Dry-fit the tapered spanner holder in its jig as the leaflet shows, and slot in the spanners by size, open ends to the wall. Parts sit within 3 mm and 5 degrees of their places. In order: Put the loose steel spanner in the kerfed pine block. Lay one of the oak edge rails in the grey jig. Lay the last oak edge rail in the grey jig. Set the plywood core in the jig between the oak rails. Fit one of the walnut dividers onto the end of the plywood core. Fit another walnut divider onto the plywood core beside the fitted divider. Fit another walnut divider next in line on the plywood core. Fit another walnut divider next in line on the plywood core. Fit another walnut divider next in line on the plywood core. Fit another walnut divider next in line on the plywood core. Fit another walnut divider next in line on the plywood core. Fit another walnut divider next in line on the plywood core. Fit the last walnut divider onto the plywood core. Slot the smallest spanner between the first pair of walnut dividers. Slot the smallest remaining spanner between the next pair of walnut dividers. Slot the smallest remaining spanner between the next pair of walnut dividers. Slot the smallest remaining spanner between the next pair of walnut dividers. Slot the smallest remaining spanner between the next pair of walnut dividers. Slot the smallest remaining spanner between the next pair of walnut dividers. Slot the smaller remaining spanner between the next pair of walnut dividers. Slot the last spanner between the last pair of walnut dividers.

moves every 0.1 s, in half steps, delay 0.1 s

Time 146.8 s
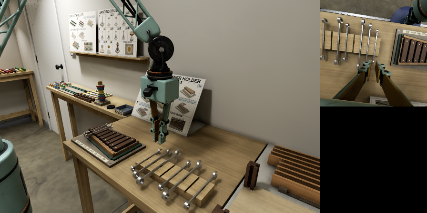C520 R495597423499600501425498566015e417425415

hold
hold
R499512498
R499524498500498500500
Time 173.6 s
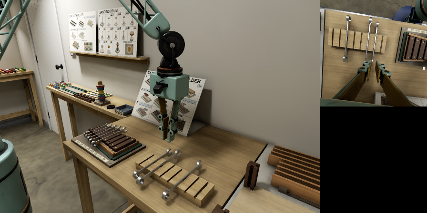C520 R504594421498600502425498566016e420427413

hold
hold
hold
R500516500498500499500
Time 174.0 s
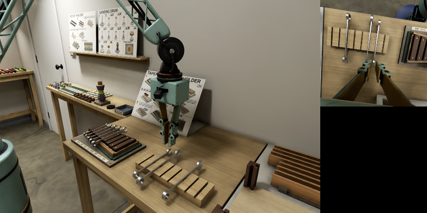C520 R504597421500600500425500566016e421428414

R498530499
R499546502
R500548500
R502544501
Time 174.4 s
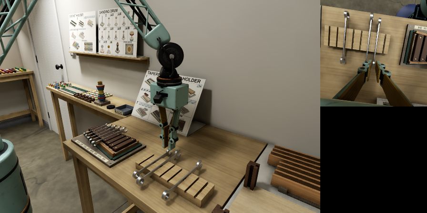C520 R504602421500600500425500566016e424430414

R500536500
R498520499
hold
hold
